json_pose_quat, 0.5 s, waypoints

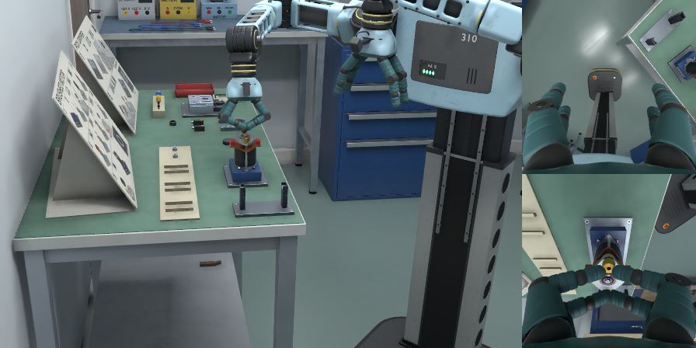R 402 -378 110, 18 19 -97, -72 70 0, 6, tips 18 -11 107, 19 11 107, -19 6 108, -19 -6 108. L 407 -51 273, 0 0 -100, 0 -100 0, 112, tips 19 66 131, 19 -66 131, -19 -66 131, -19 66 131. Base. Camera 1591 556 657, -74 -55 -40, -60 80 2
{"right": {"position": [0.402, -0.378, 0.110], "rotation": [0.119, -0.387, 0.913, 0.051], "gripper": 0.006, "thumb": [0.018, -0.011, 0.107], "index": [0.019, 0.011, 0.107], "middle": [-0.019, 0.006, 0.108], "ring": [-0.019, -0.006, 0.108]}, "left": {"position": [0.407, -0.051, 0.273], "rotation": [0.001, -1.000, 0.000, 0.001], "gripper": 0.112, "thumb": [0.019, 0.066, 0.131], "index": [0.019, -0.066, 0.131], "middle": [-0.019, -0.066, 0.131], "ring": [-0.019, 0.066, 0.131]}, "base": [0.000, 0.000, 0.000]}

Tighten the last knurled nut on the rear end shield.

{"right": {"position": [0.404, -0.379, 0.106], "rotation": [0.126, -0.324, 0.937, 0.042], "gripper": 0.000, "thumb": [0.018, -0.010, 0.107], "index": [0.019, 0.008, 0.107], "middle": [-0.019, 0.004, 0.106], "ring": [-0.019, -0.004, 0.106]}, "left": {"position": [0.408, -0.051, 0.272]}}
